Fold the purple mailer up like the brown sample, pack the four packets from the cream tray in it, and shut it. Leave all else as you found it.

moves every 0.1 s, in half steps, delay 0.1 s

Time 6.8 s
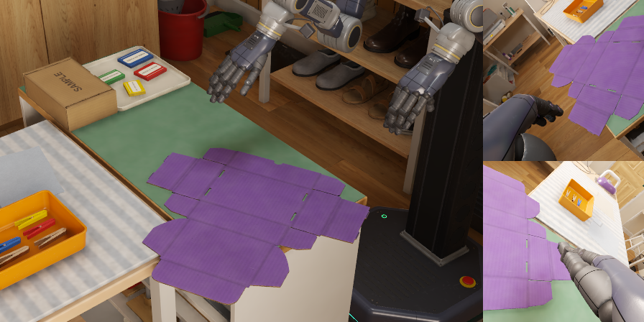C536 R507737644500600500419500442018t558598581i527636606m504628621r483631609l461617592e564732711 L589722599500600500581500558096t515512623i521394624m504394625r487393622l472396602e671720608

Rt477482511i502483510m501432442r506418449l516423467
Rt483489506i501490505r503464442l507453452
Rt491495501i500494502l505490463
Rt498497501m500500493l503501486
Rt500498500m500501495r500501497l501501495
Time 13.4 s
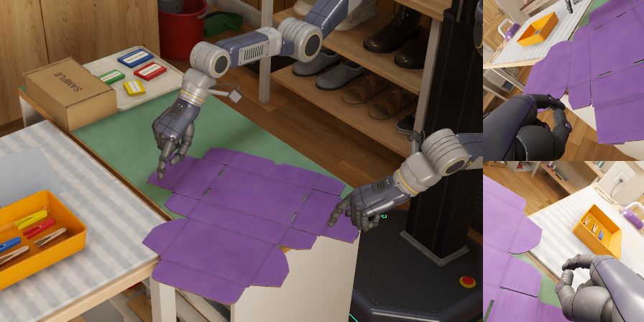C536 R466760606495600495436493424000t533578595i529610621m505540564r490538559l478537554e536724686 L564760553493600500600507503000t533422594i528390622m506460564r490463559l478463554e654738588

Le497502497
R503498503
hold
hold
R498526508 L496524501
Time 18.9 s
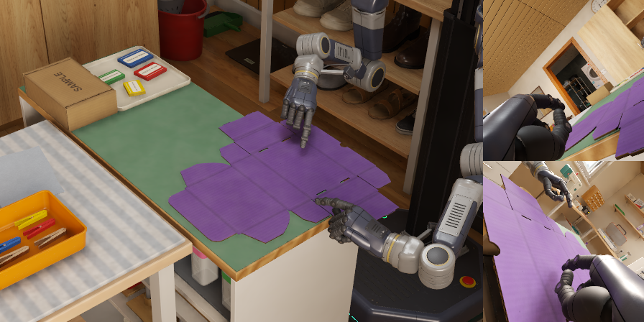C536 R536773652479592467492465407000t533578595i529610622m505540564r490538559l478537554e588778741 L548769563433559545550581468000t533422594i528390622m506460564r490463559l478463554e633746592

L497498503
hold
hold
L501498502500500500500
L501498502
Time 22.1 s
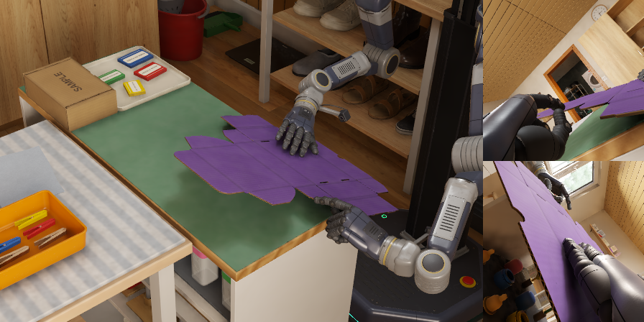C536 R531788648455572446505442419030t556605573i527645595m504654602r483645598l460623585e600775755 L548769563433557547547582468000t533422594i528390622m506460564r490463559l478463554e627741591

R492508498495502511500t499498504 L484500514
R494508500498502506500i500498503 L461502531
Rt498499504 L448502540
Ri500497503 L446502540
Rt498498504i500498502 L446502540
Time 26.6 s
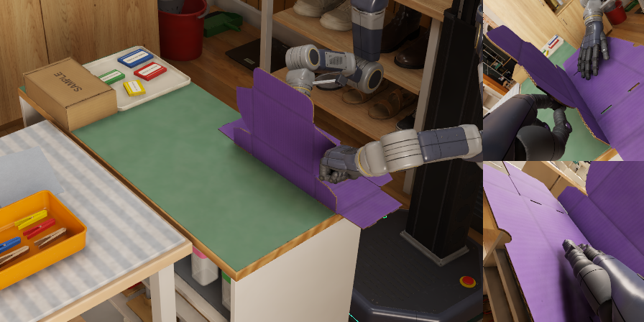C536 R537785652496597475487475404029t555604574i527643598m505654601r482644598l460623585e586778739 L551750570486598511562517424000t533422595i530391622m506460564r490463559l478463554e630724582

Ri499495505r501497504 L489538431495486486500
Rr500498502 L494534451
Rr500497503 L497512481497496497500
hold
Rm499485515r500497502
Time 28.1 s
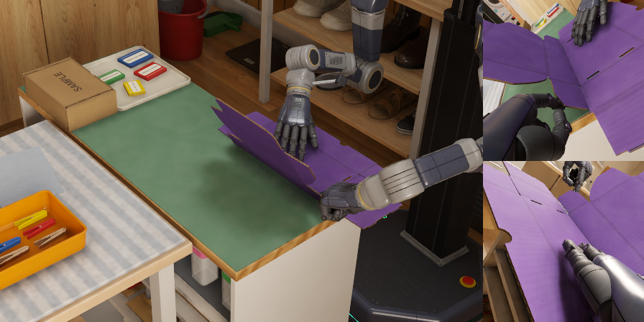C536 R537785652496597475487475404030t555604574i527643597m504654601r482645598l460623585e586779739 L555769567493600507572510431000t533422595i529390621m506460564r490463559l478463554e637734585

Ri499496505r501497503 L535496534502496501500
L533498540501492498500
L527502546502488501500
Rr500497503 L516504552506484508500
Ri499497504m499482517 L505506551509480513500i501500500
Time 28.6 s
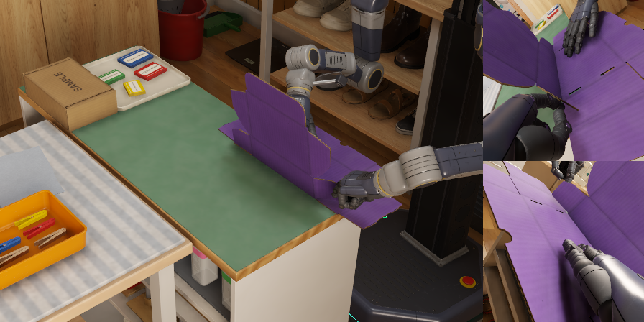C536 R537785652496597475487475404030t555604574i527643597m504654601r482645598l460623585e586778739 L564769578491599507576511436000t533422595i528390621m506460564r490463559l478463554e649743589

Ri499496504 L495506550511476515500
Ri499495505 L485508550512476518500e529554549
Ri499494506m500481517 L478510546511476520500e521552553
Ri499496504 L472512538510474517500e512548557
Rr501498503 L467514531507474514500i501498499e503540550
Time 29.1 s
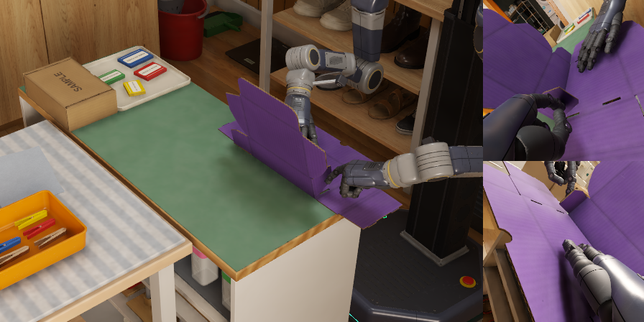C536 R537785652496597475487475404030t555604574i526643597m504654601r482644598l460623585e586779739 L561771591474596513585529457000t533422595i529391622m506460564r490463559l478463554e658758602

L465518524502478509500
L463520513501480504500
Rm499481517r501498502 L467518506501482502500
Rm499480517r501499501 L483510504i500499500
Ri499497503
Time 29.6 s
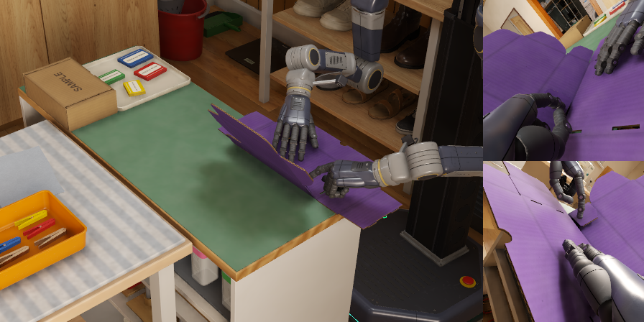C536 R537785652495597475487475404030t555604574i527643597m504654601r483645598l460623585e586779739 L552775596464593510590538477000t533422595i530390621m506460564r490463559l478463554e657766612

Rr500498502
Rm499480518 L509496498499502498500i499500500
L535484493496508493500
L559472486495514486500
Rm499479519 L564472484493516478500
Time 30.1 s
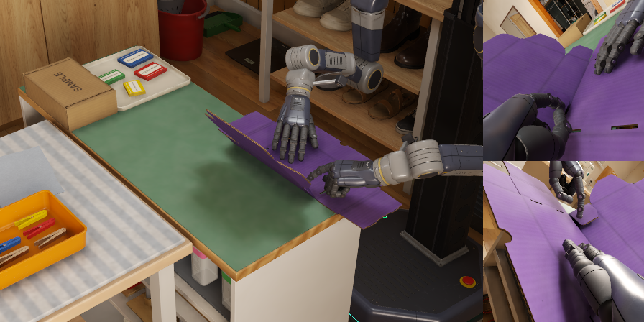C536 R537785652495597475487475404030t555604574i527643597m504654601r482645597l460623585e586779739 L555774596466594509590535474000t533422595i529389621m506460564r490463559l478463554e658765611

Ri500496504 L556476484491514473500i500501500
L546476498491508471500
L538474520492500469500e510460461
Ri499496505m500478519 L533470548490490468500e507464467
L521468563489486470500
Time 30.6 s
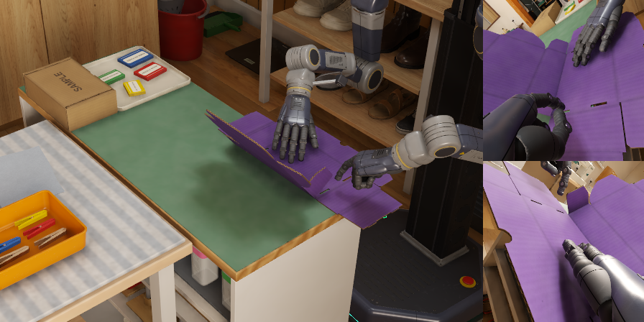C536 R537785652495597475487475404030t555604574i527643597m504654601r482645598l460623585e586779739 L570767594491599504593510465000t533422595i529390621m506460564r490463559l478463554e662755600

L488478563491496477500
Ri500497504 L453490552492510481500
L434502541496522484500
L428508529497530489500
Ri499495505m499477519 L436512514498534493500
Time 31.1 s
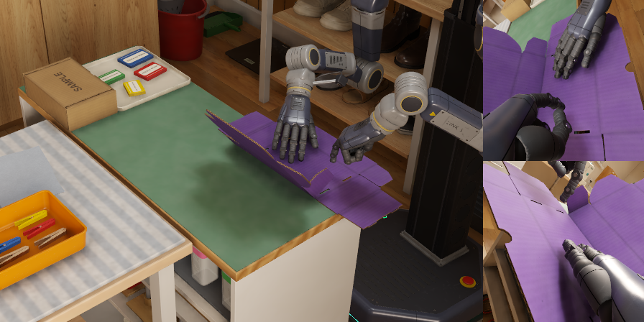C536 R537785652495597475487475404030t555604574i527643597m505654601r482645598l460623585e586779739 L566762609512599495592487462000t533422595i529390621m506460564r490463559l478463554e648745590

L446518500497534495500
L453530490498528499500
Ri499497503r500499501 L462536488500520500500e473494501
L479534493500510500500
Ri499498502 L497530497
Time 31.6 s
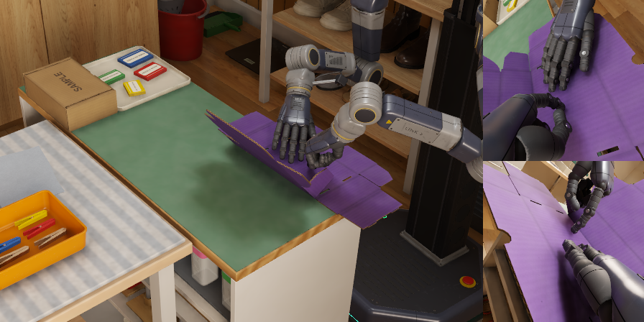C536 R537785652495597475487475404029t555604574i527643598m504653602r482644598l460623585e586779739 L551769609514598490577482439000t533422595i529390621m506460564r490463559l478463554e633740588

L510530494i499500500
Ri500498502 L512534493i499501501
Rr501499501 Li499502501
Li499505503
Li499507503
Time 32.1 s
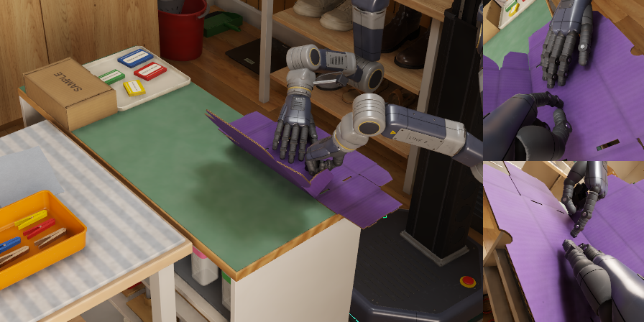C536 R537785652495597476487475404030t555604574i526643597m504654601r482645597l460623585e586778739 L552771607509599492577488438000t533422595i529385619m506460564r490463559l478463554e636743589

Li499508504
R504514509m500477520 Li499507503
R510472517516498494500i501498503 Li499508503
R518434527516496496500m501477519r501500501 Li499509504
R526420534511494497500i500501499m502484512r500501499 Li498510504
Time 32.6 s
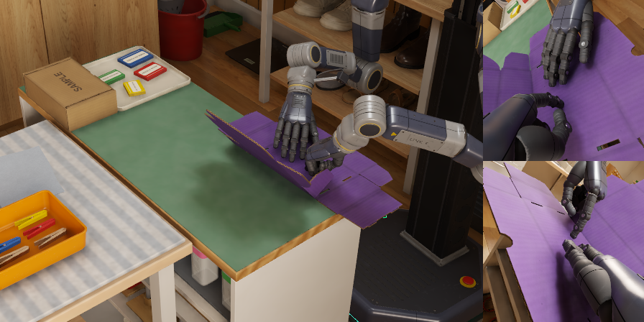C536 R539782653497597478487478403025t555604574i526642599m503647609r483644598l460623585e584779738 L551772607509599493577489437000t533422595i530386620m506460564r490463559l478463554e637743590

R538426535505496495500i500501498m501505496 Li498510504
R555448533504498486500i500502498m500519485r499500499 Li498510504
R575468530502498478500m500518485 L504526501
R590480526500498475500m500513488 Li498510504
R595490525500498477500 Li497511504
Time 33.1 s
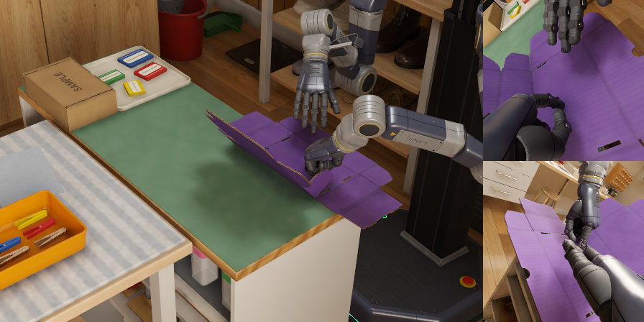C536 R552765662506598482488482402027t556604574i527644597m504648608r482644597l460623585e581778734 L551771607509599494577489437000t533422595i530387620m506460564r490463559l478463554e636743590

R591508530499498479500 Li497512504
R580528535499500481500
R564552533500500484500 Li497513504
R545572524499500487500
R526578511
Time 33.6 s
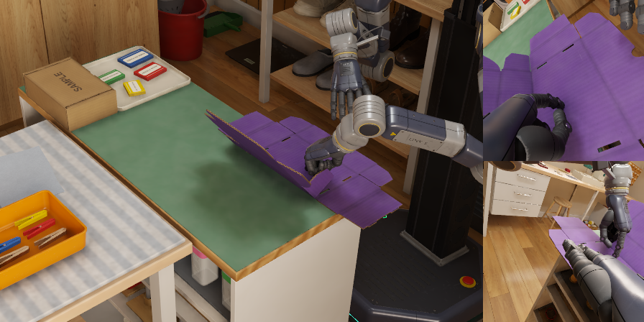C536 R577770670524595481486484402030t555604574i527644597m504654602r482645597l460623585e598776754 L551771607508599494577489437000t533422595i529388621m506460564r490463559l478463554e636743590

R508576500501498498500 Li498513504
R492566490 Li498514504
R480552482
R469532475 Li498515504
R469506475
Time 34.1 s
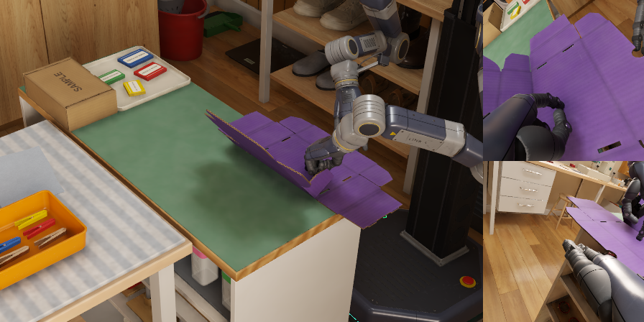C536 R579789670527594481486484402030t555604574i527644597m504654602r482645597l460623585e607770765 L551771608508599494577489437000t533422595i529388620m506460564r490463559l478463554e636743590

R479468484
R490444491 Li497515505
R491438494
R491440494r500502498 Li497516505
R489446493r500503497
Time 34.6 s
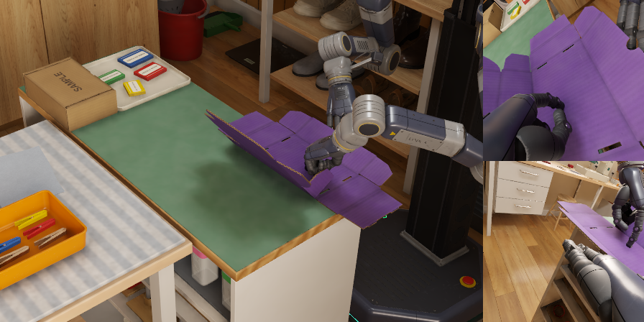C536 R574781666528594482486485402030t555604574i527644597m504654602r483642600l460623585e600775756 L551771608508599494577489437000t533422595i529388621m506460564r490463559l478463554e636743590

R486450490 Li497517505
R478456482r500503496
R469462475r499503496 Li497518505
R464470470498502501500r499504495
R461480467r499504496
